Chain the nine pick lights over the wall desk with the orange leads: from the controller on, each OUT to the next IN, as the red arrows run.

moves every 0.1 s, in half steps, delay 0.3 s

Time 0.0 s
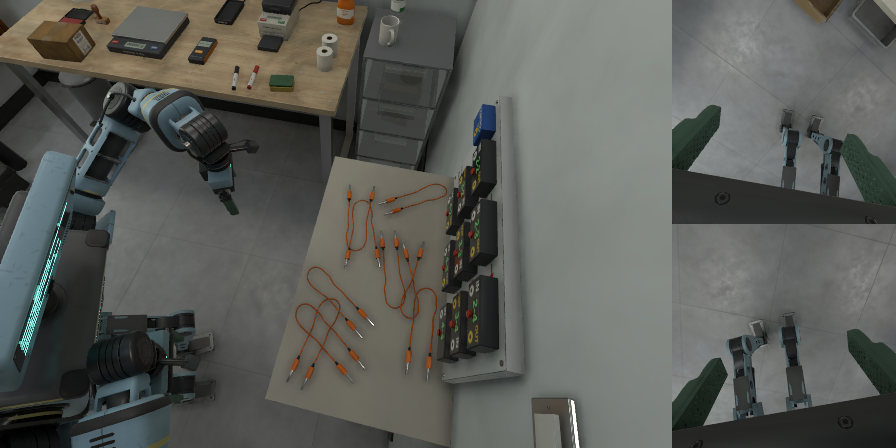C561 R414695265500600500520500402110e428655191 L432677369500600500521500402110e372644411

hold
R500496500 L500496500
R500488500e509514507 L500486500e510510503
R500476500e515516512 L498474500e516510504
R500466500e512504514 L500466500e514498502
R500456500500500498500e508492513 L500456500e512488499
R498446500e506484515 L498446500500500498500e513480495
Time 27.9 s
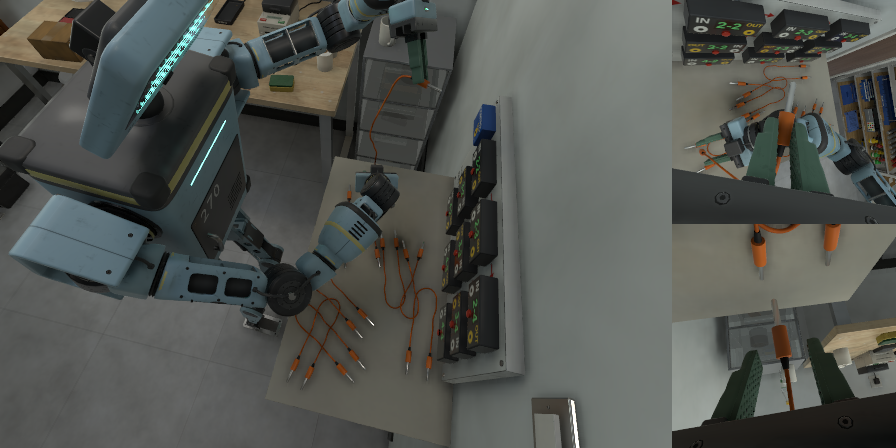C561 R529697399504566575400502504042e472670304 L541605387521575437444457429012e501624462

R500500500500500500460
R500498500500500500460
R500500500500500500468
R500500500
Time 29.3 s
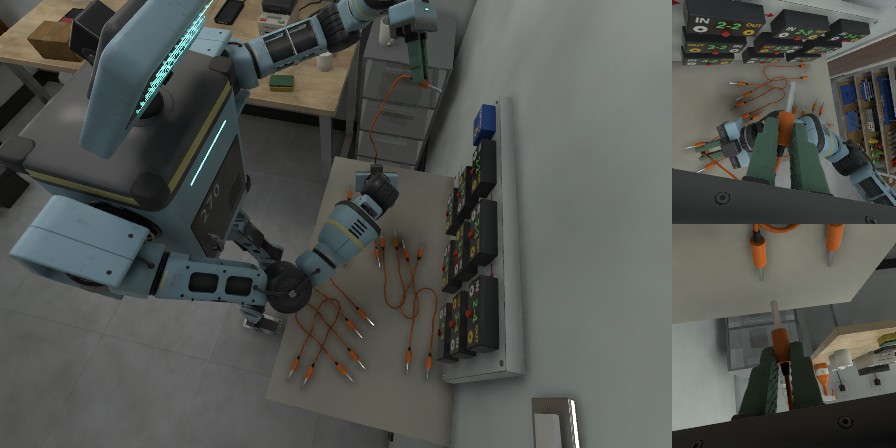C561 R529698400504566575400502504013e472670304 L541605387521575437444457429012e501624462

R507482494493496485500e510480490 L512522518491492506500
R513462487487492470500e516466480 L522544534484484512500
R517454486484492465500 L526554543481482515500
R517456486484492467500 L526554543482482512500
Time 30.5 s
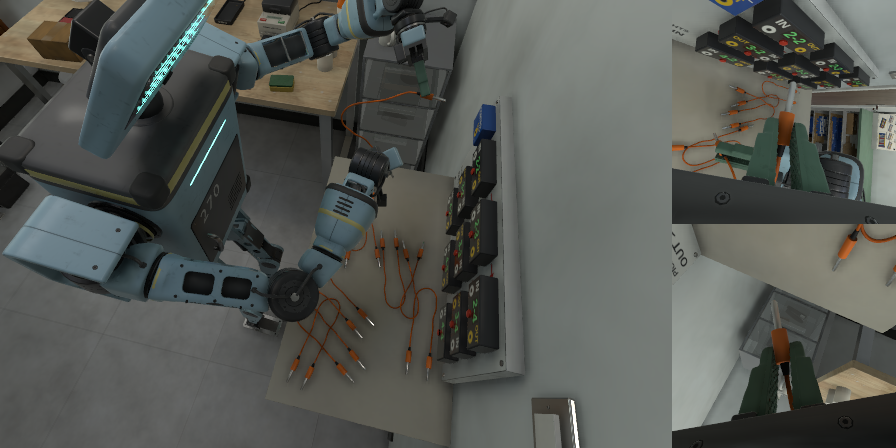C561 R536677393534572561415551486013e478656297 L552629405529558424474428436012e488643482

R517456484486492466500 L521558501484486504500e474520514
R517454486484492465500 L523550474490492502500
R517456486484492465500 L522538460
R517458484486492466500 L518530461
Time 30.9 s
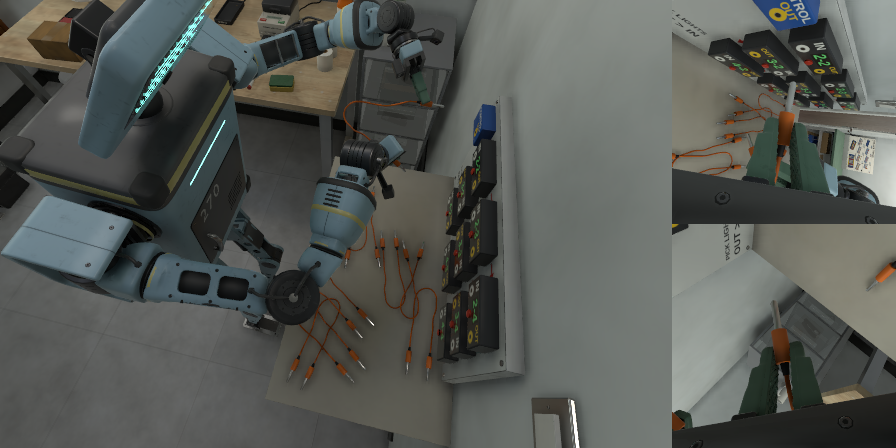C561 R540666389550567554435571472013e480647292 L557643411537547420486417446012e476651490

R517454484486492466500e502472481 L511514477500498500500
R517452484486492466500e502470483 L503504493
R515454486486492464500e500474484
R520458489486492464500 L500500500
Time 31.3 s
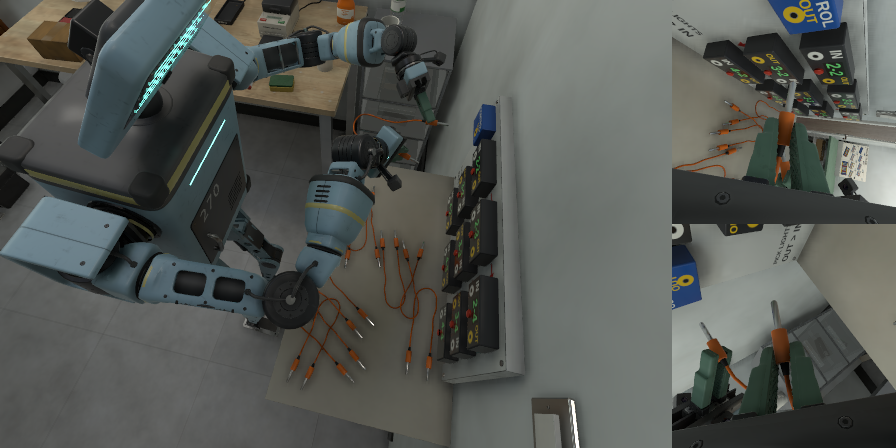C561 R543658386562560551454580462013e480643290 L560649404538545419488416447012e479654487

R533472503487492468500
R547490518490494474500
R551510533494498483500
R545522537
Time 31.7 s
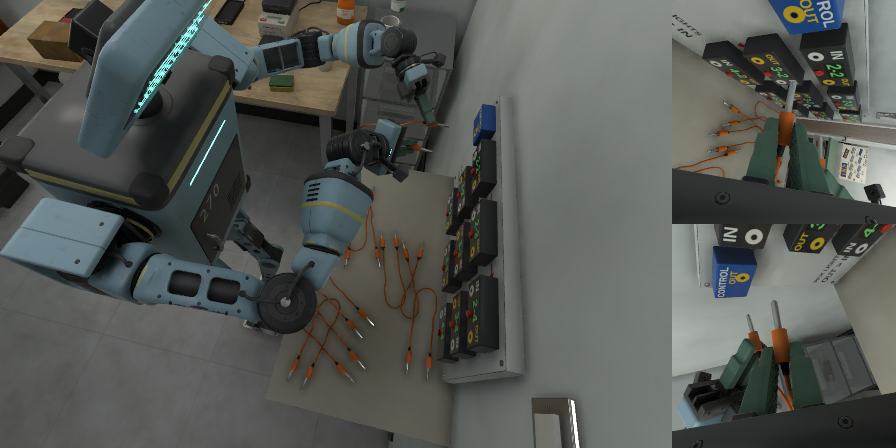C561 R548648384573547549479584450013e480637287 L560649404538545420488416447012e479655486

R526518525
hold
hold
hold
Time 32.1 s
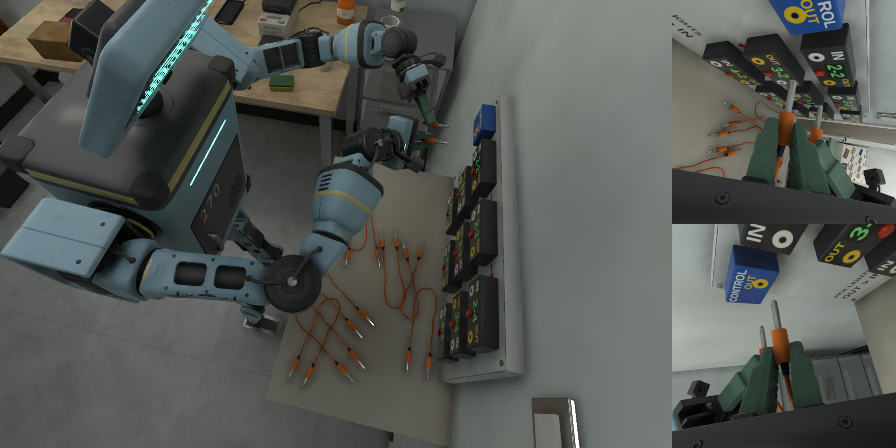C561 R558650391577542548489584446013e481638296 L561650404538545420488416447012e479655486

hold
hold
L498500502
L498500502
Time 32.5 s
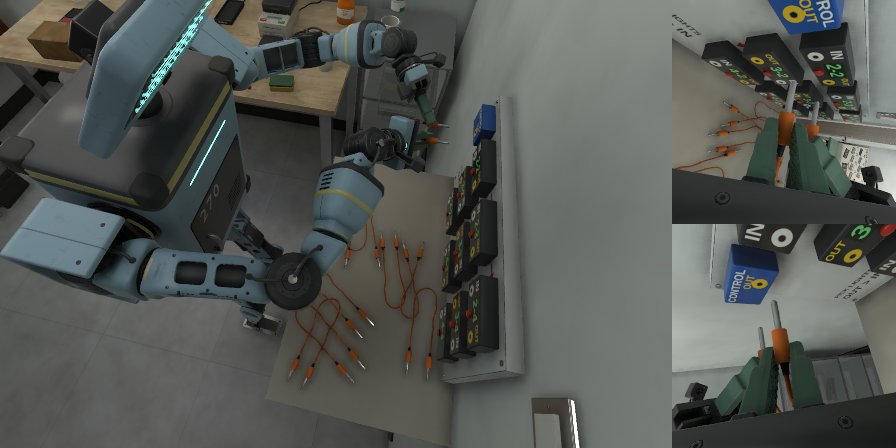C561 R558650390577541549489584447013e481638296 L560649404538545420488416447012e479655486

hold
hold
R537514481e502496498 L540510497500502500500
R568528464 L576518493
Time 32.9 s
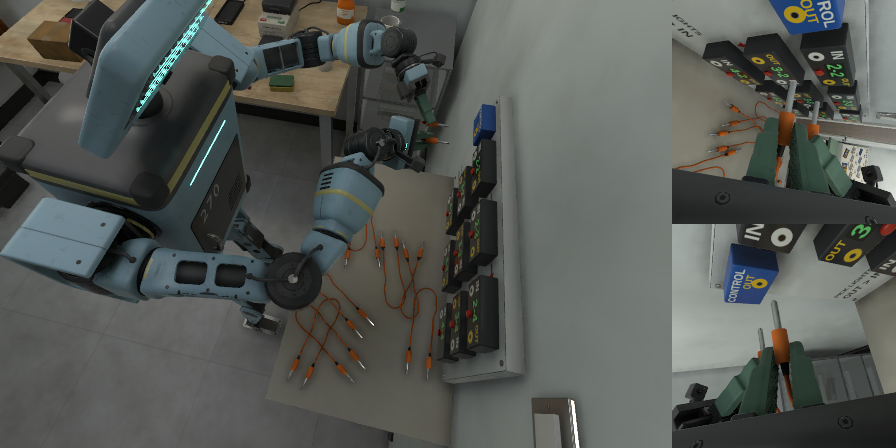C561 R558650391577542549488584447013e481638296 L560649404538545420488416447012e479655487

R571524467 L575516487
R553506482 L555502487
R533496492500502498500 L535498492
R524498497 L526498496
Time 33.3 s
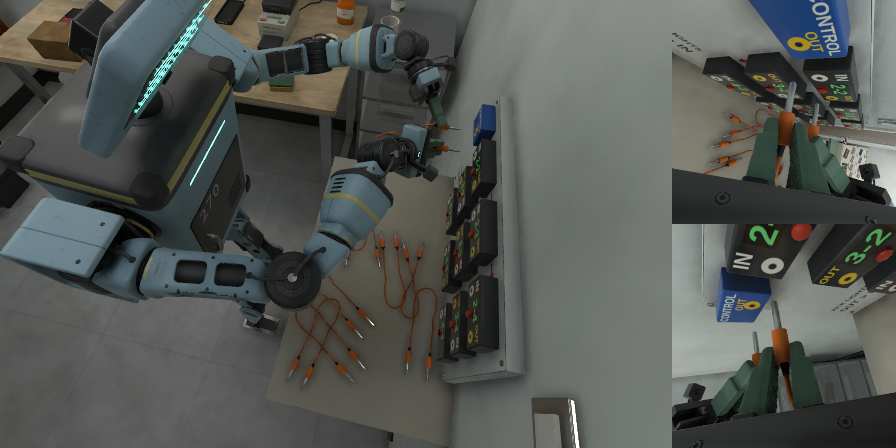C561 R567654386577542548488584447013e481638296 L570652403537545419488416447012e485656481

R524502497e501490514 L523500495
R525502494 L525502494
R525500494 L527500494
R527500494 L525500494
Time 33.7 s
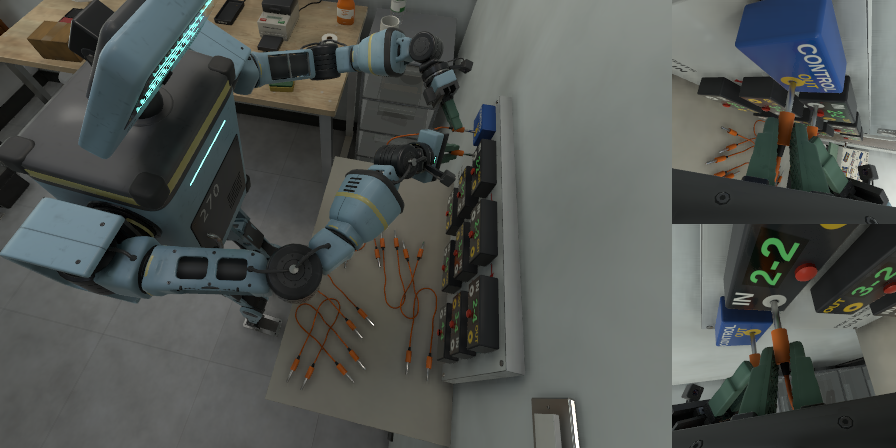C561 R575654384578541548488584447013e482638300 L578652402538545419487416447012e491656473

R529500493 L527500494
R531500491 L529500493
R537500492 L533500492
R543500490 L535500492
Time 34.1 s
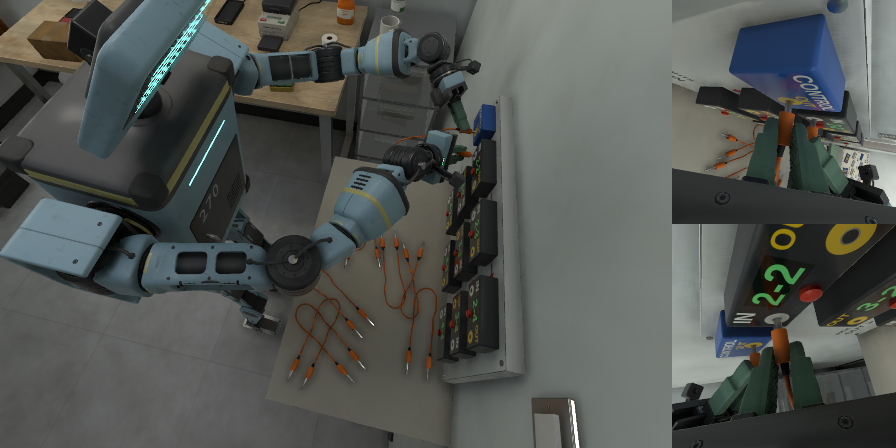C561 R578654383577542548488584447013e482636303 L582652401537546419488416447012e495655468

R547500489 L531500493
R537500492 L529500493
R531500493 L531500493
hold
